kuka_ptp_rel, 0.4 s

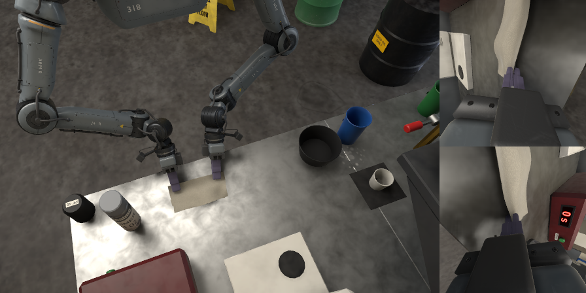R joints 38 34 -108 100 43 -66 -21, 413 -117 26, 70 -3 -72, 71 -4 70, 3. L joints 13 27 -74 98 29 -48 -45, 419 29 28, 68 -21 -71, -72 4 -70, 3. Torso joints 639. Base. Camera 848 -74 1016, -47 13 -87, 32 95 -3

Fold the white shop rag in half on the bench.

R: PTP_REL {A1 0.36, A2 -0.43, A3 -1.32, A4 -0.22, A5 1.93, A6 -0.16, A7 -0.79}
R: GRIP(4.8)
L: PTP_REL {A1 -0.14, A2 0.00, A3 -0.29, A4 -0.23, A5 0.63, A6 0.73, A7 -0.19}
L: GRIP(4.6)
